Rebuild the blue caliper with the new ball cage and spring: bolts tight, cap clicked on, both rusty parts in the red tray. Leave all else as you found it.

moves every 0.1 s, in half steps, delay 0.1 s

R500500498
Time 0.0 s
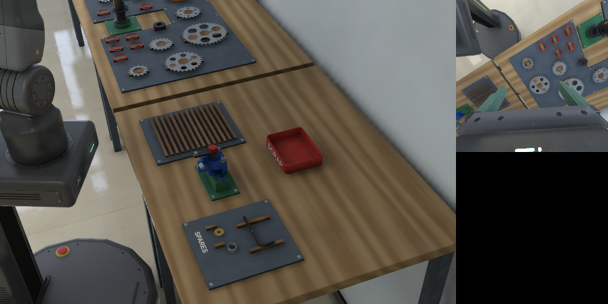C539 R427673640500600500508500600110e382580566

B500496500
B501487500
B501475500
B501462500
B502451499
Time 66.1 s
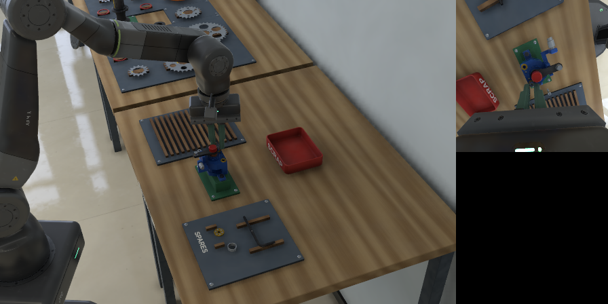C539 R486718521500600500403500477008e409614497

R499500496500486500500
R504500497500544500500
R506500499500588500500
R508500497500608500500
R508500497500614500500
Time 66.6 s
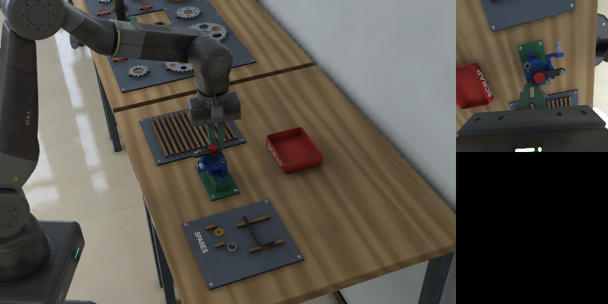C539 R486718521500600500400500499014e410614497

R506498497500614498500
R503498495500612498500
R503498493500610500500
R503498493500602500486
R501498496500568500500
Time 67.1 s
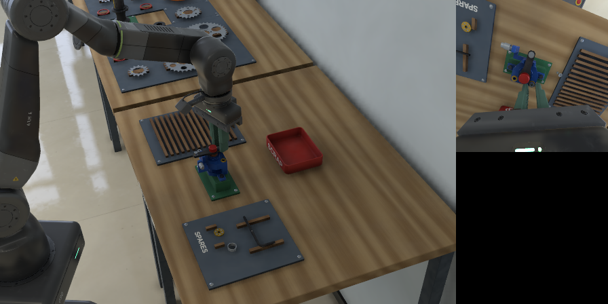C539 R488718520500600499448500585014e411615497

R497498496500520500500
R496498501500460500500
R494498503500412500500
R492498503500390500500
R492498501500386500500
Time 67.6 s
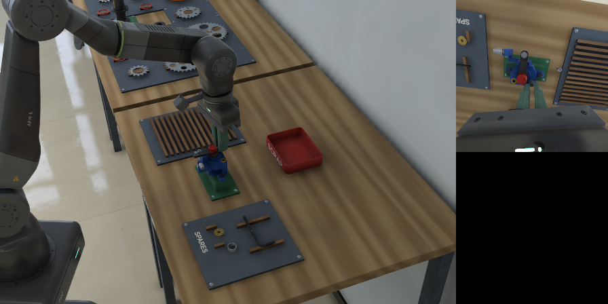C539 R488718520500600499438501579009e410615497

R492498501500386500500
R492498499500388500500
R491498497500388500500
R493498495498394500510
R495498497498434500506
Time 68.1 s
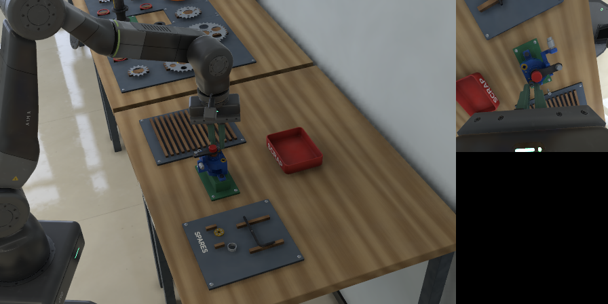C539 R486718521500600500401500486009e409614497

R499498496500486500500
R502498498500544500500
R504498499500588500500
R506500501500608500500
R506500499500610500500
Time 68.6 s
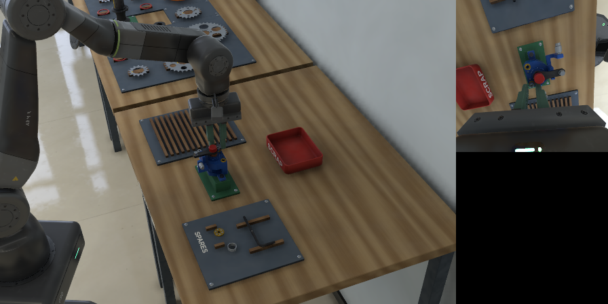C539 R487718521500600499400500500015e410614497

R504498497500610500500
R503498495500612498500
R505498493500612498500
R503500491502604500485
R501500494502568500500
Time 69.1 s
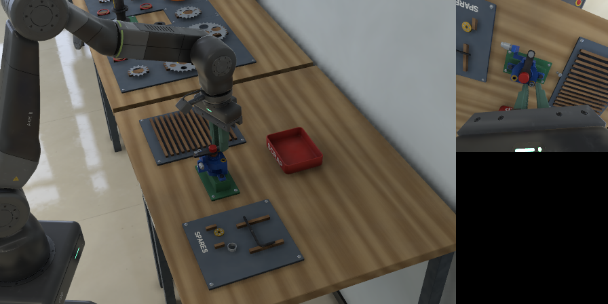C539 R488718520500600499440501580015e410615497

R498498498500520500500
R496498503500460500500
R494498503500412500500
R494498503500390500500
R492498503500386500500
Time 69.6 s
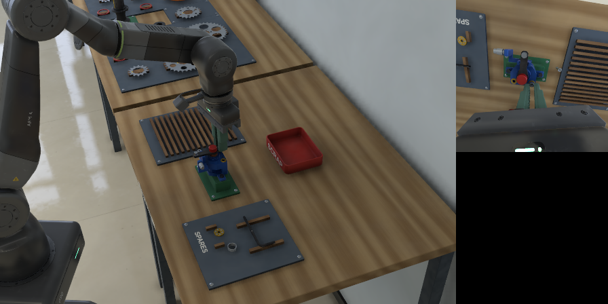C539 R488718520500600500438500579008e410615497

R492498501500386500500
R492498499500388500500
R491498497500388500500
R493498497500394500500
R495498497500432500500
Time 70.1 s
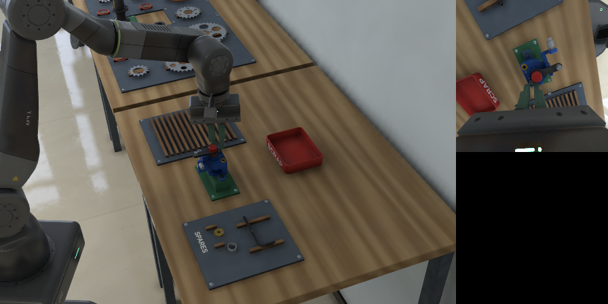C539 R486718521500600500401500486008e409614497

hold
R500498498500496500500
hold
hold
R500498498500504500510
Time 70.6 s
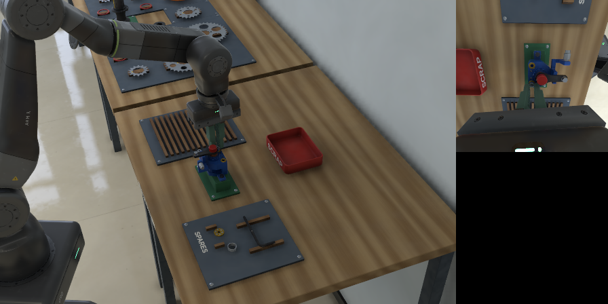C539 R485718521500600500410500457008e409614496

R502498498500512500506
R504498499500548498500
R506498499500588498500
R506498499500608500500
R506500497500612500500
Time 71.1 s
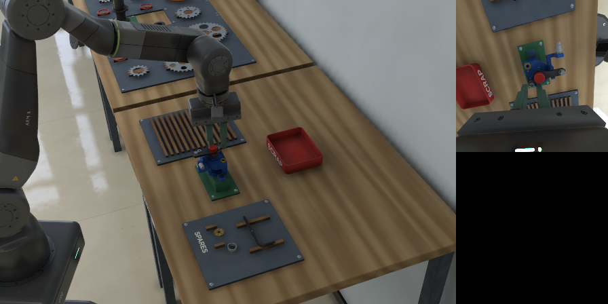C539 R486718521500600500401500490014e409614497

R505500495500612500500
R505498495500612500500
R503498493500612500500
R501498494500604498486
R499500494500566498500
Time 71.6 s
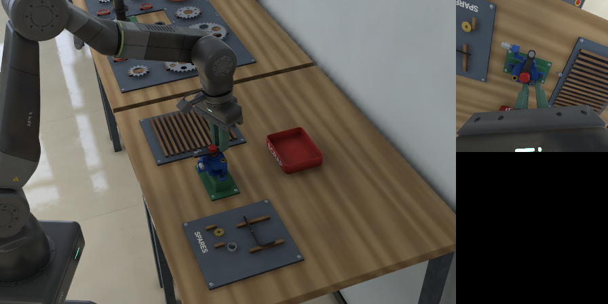C539 R488718520500600500448500586014e410615497

R500498498500520500500
R498498500500460500500
R496498503500412500500
R495498505500390500500
R492498503500386500500
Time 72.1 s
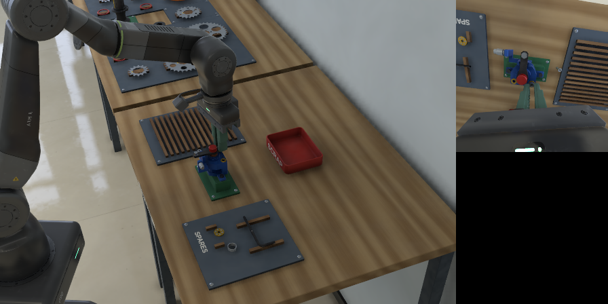C539 R488718520500600499438501579009e410615497

R492498501500386500500
R492498499500386500500
R492498499500388500500
R493498497500396500510
R495498497500434500506
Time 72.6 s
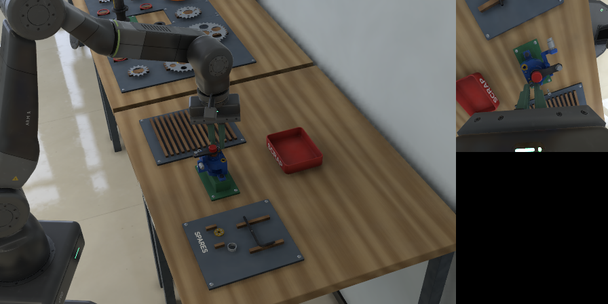C539 R486718521501600500403500477009e409614496

R498498498500486500500
R502498500500544500500
R506498499500588500500
R506500499500608500500
R504500497500610500500
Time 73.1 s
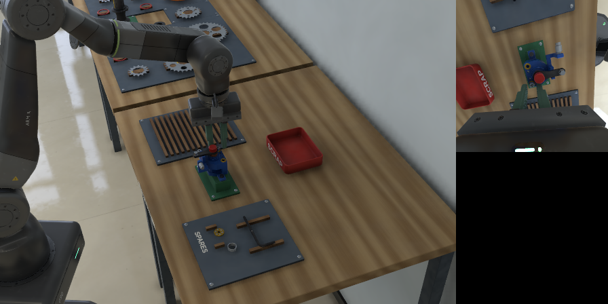C539 R486718521500600500400500490019e409614497

R504498497500610500500
R505498495500612500500
R505500493500612500500
R503500493500604500485
R499498494500566500500
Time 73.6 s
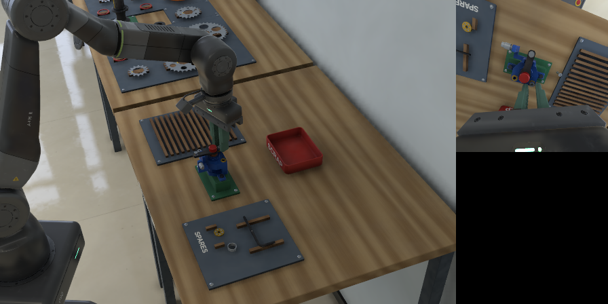C539 R488718520500600499440500580015e410615497

R499498496502520498500
R496498501500460498500
R494498503500412500500
R492498503500390502500
R492498503500388500500
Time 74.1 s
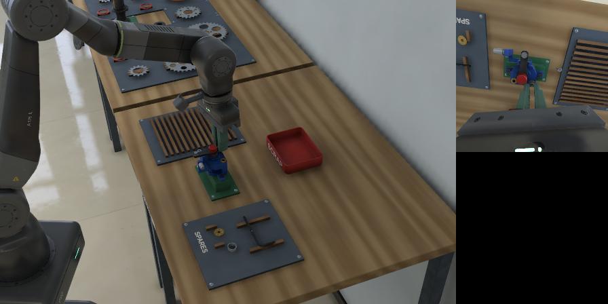C539 R488718520500600500430500572009e410614497

R492498501500388500500
R492498499500386500500
R491498497498386500500
R493498497498394500510
R495498497500436500506
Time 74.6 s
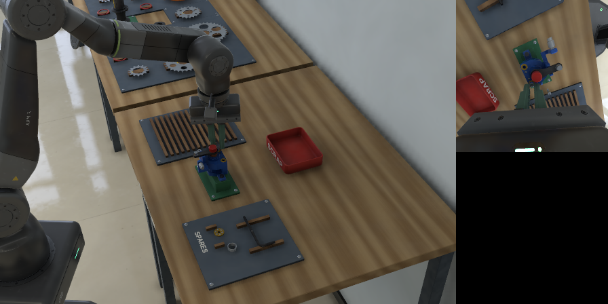C539 R486718521500600500401500486009e409614497

R500498498500486500500
R502498498500544500500
R504498499500588498500
R506498499500608498500
R506498499500610500500
